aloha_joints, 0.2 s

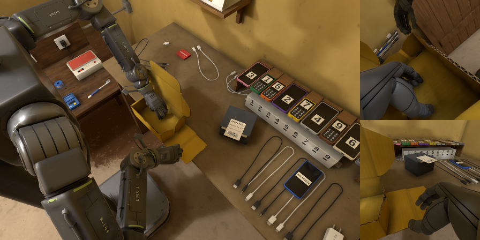R joints -24 54 -36 135 -26 -59 124, 319 -187 911, 35 47 -81, 79 -62 -2, 29, tips 13 18 104, 18 60 105, 3 60 106, -11 61 102, -24 63 92. L joints 88 16 -143 98 7 0 69, 386 10 865, 0 -1 -100, -1 100 -1, 46, tips 13 -10 104, 17 -68 105, 3 -69 105, -11 -69 102, -23 -71 92. Torso joints 850. Base. Camera 167 -533 1668, 29 46 -84, 77 -64 -9
[1.536, 0.284, -2.500, 1.712, 0.129, -0.007, 1.202, 0.57, 0.013, -0.010, 0.104, 0.017, -0.068, 0.105, 0.003, -0.069, 0.105, -0.011, -0.069, 0.102, -0.023, -0.071, 0.092, -0.426, 0.938, -0.637, 2.361, -0.458, -1.023, 2.168, 0.36, 0.013, 0.018, 0.104, 0.018, 0.060, 0.105, 0.003, 0.060, 0.106, -0.011, 0.061, 0.102, -0.024, 0.063, 0.092, 0.850, 0.000, 0.000, 0.000]

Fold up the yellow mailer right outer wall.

[1.502, 0.282, -2.495, 1.681, 0.119, 0.003, 1.192, 0.57, 0.012, -0.014, 0.105, 0.018, -0.069, 0.106, 0.004, -0.075, 0.107, -0.011, -0.068, 0.102, -0.023, -0.070, 0.092, -0.490, 0.902, -0.598, 2.353, -0.423, -1.061, 2.312, 0.37, 0.013, 0.018, 0.104, 0.018, 0.060, 0.105, 0.004, 0.061, 0.105, -0.011, 0.061, 0.102, -0.023, 0.063, 0.092, 0.848, 0.000, 0.000, 0.000]
